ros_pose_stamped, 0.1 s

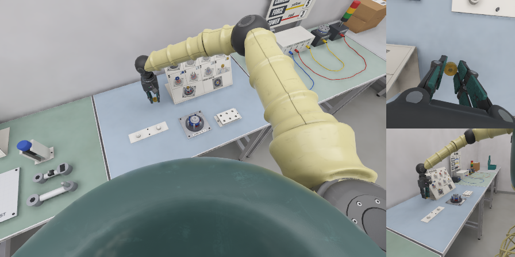R 807 70 86, 1 -1 -100, -1 100 -1, 26. Base. Head -12 60. Camera 116 -14 853, 50 -10 -86, -21 -98 0
pose: {position: {x: 0.8071, y: 0.0697, z: 0.0856}, orientation: {x: -0.005, y: 1.000, z: -0.004, w: 0.003}}
gripper: {position: 0.0265}
base: {forward: 0.0000, left: 0.0000, turn_left: 0.000}
head: {pan: -0.207, tilt: 1.039}

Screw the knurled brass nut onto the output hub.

pose: {position: {x: 0.7747, y: 0.0405, z: 0.1144}, orientation: {x: -0.062, y: 0.998, z: -0.003, w: -0.001}}
gripper: {position: 0.0179}
